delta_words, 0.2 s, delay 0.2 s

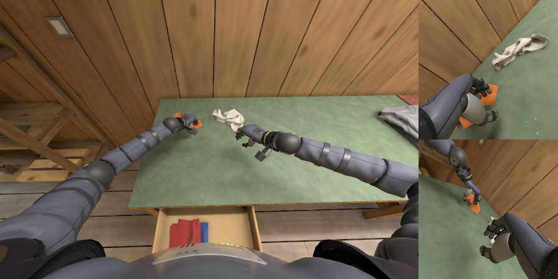R 152 520 398, -21 94 27, -56 -34 76, 24, tips 15 27 124, 21 67 125, 4 66 125, -12 67 121, -27 69 109. L -92 602 557, 11 97 24, -38 26 -89, 40, tips 15 -19 125, 21 -74 126, 4 -75 125, -13 -75 122, -28 -77 110. Base. Head 0 52. Camera 1453, 0 79 62, 100 0 0

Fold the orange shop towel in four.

R right 0t500500500i500500500m500500500l500500501 L left 1 down 4 away 56 tipnear 1 ccw 11 tipleft 1 open 1t500500500i500500500m500500500r500500500l500500500 B500500500
